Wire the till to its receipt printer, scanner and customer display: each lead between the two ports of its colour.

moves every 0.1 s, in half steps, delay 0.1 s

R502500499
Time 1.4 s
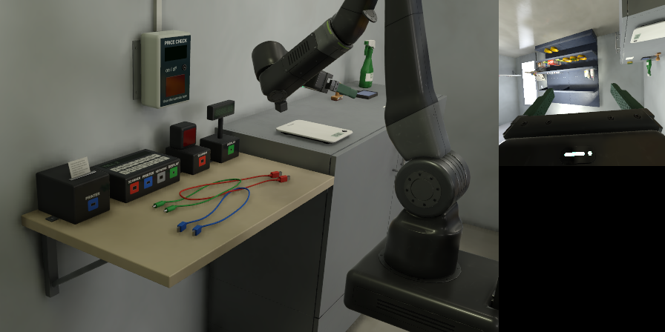C520 R561579623577535552443504582110e568500546

R500504500501502504500
R497512505503504510500
R495524510508506519500
R493534512510510526500
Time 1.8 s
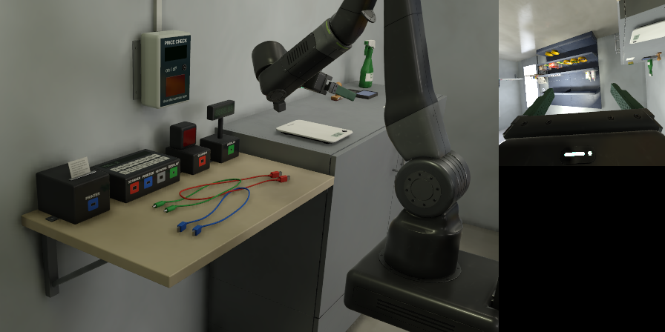C520 R561581624577538552444499583110e567500547

R491538513511512530500
R490540515512512532500
R490540515512514532500
R489540514512516532500
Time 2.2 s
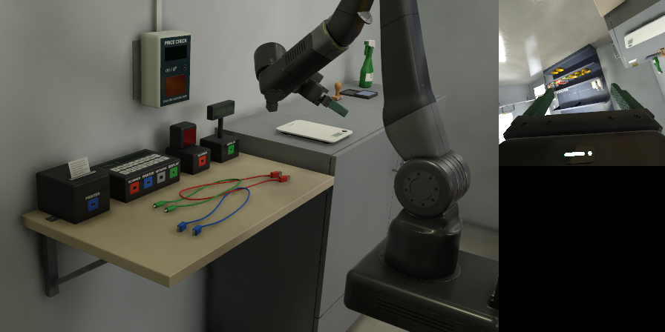C520 R559590627571551549455480587110e566501549

R488538514512516532500
R487536512512516532500
R485534513511518530500
R485534513509518531500
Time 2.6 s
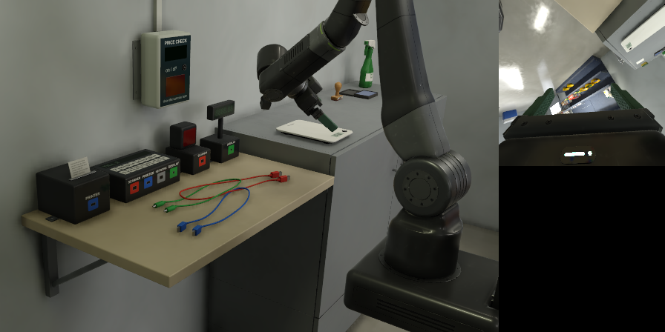C520 R556598630564563545473463589110e565502552

R485534513509518531500
R485530513511518530500
R483530513511520530500
R483530513509520531500
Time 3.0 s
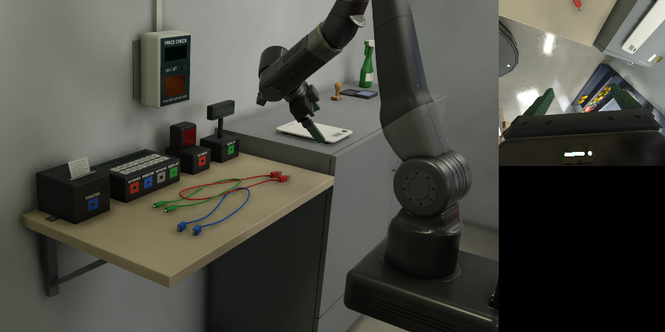C520 R552605633556571542493453588110e564503555

R483528513509522529500
R483526513509522529500
R483524513509522529500
R483524513509522529500
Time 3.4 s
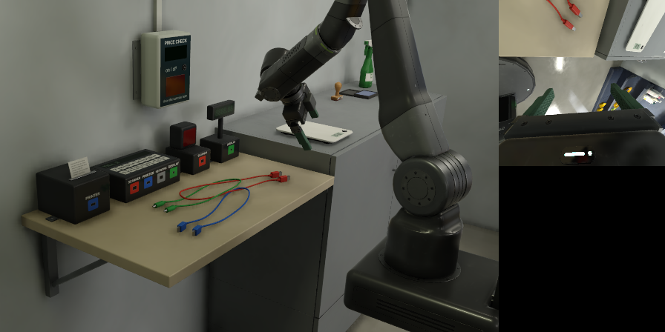C520 R548612637544581539522448582110e563505559

R482522516508522527500
R482520516508522527500
R482518516508524527500
R483518513508524527500
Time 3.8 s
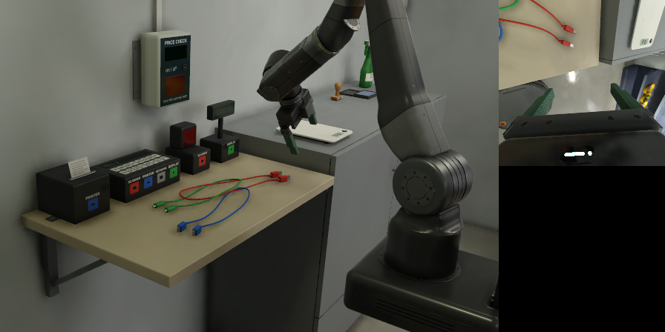C520 R544617641535586538543449574110e562506562

R484518515508524527500
R482516518506524527500
R482514518506524527500
R482514518506524527500
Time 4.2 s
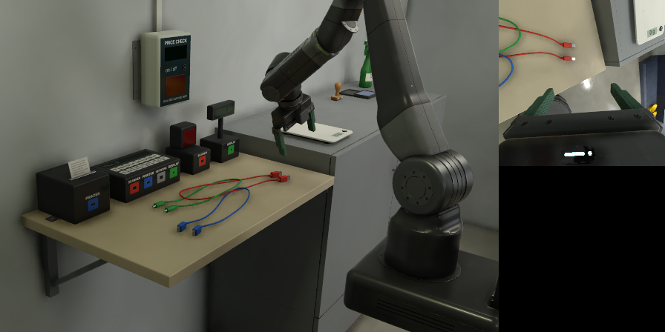C520 R540621645523590537569458559110e562507565

R482512518506526527500
R482512518505526525500
R482510518505524525500
R483508520504524526500
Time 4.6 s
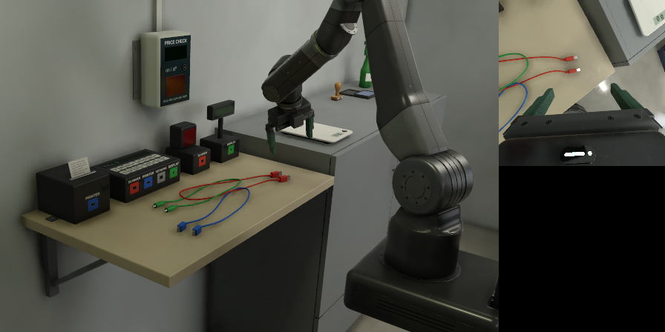C520 R536625649512592538586471542110e561509568

R485506521504526528500
R485506521504526528500
R485506521504526526500
R486504523504526526500
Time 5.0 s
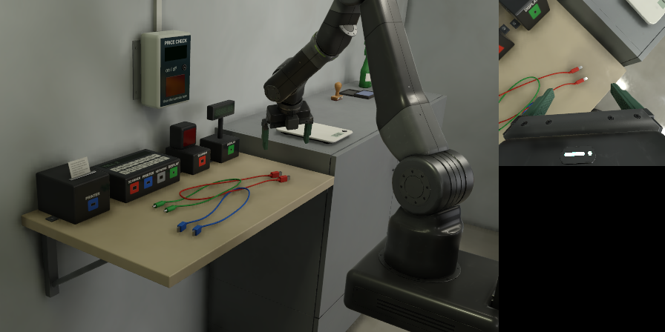C520 R532626654502592539596487526110e561510571

R488504522504524526500
R488502522504524526500
R489500520502522522500
R492500517501518518500
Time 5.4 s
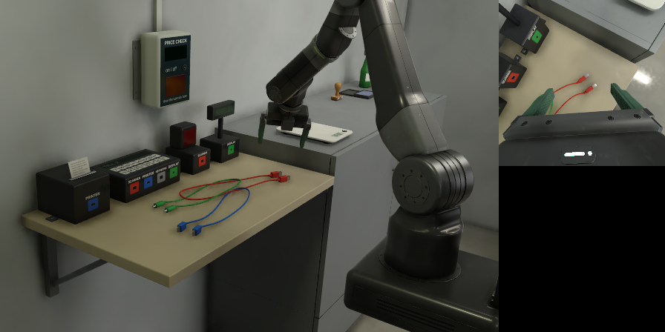C520 R529628660492590542600506506110e561512574

R495498512502514512500
R497498505502508508500
hold
R502498499501500502500
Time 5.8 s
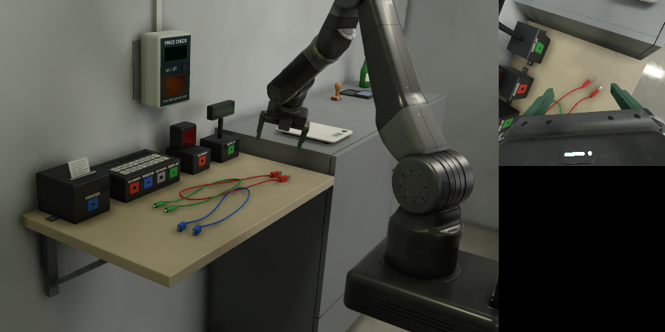C520 R528628663487589544599516495110e561512575

hold
hold
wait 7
R501496496
hold
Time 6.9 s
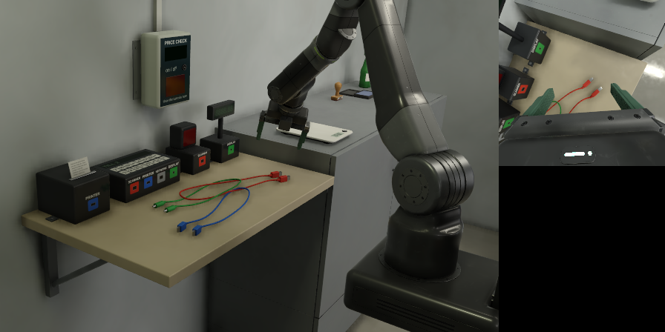C520 R528628663487589545598517496110e562512575

R501496496
R501498498
hold
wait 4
R501506498501508502460
